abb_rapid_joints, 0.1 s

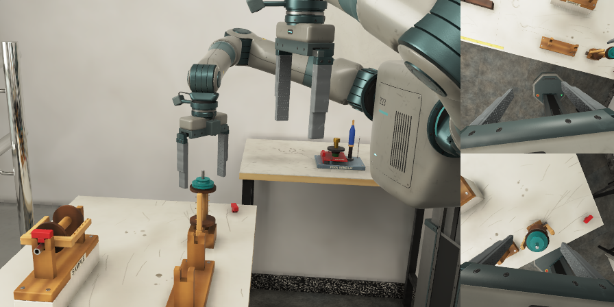R joints 109 46 -109 118 -81 79 -57, 531 -224 1037, 0 0 -100, -80 -60 0, 128. L joints 121 44 -80 120 -54 104 -90, 424 200 1278, 0 0 -100, 13 -99 0, 128. Torso joints 745. Base. Camera 697 1009 1461, -18 -94 -28, -98 18 3
T_ROB_R: MoveAbsJ [109.0,45.7,-109.0,117.9,-80.8,79.0,-57.3], vmax, fine, tool0;
T_ROB_R: g_MoveTo 127.6;
T_ROB_L: MoveAbsJ [121.1,44.2,-80.0,119.8,-54.1,104.5,-90.4], vmax, fine, tool0;
T_ROB_L: g_MoveTo 128.0;
Set_torso [745.0];
Set_base [0.0,0.0,0.0];

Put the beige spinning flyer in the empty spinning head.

T_ROB_R: MoveAbsJ [108.4,45.6,-108.5,119.2,-83.0,79.4,-70.0], vmax, fine, tool0;
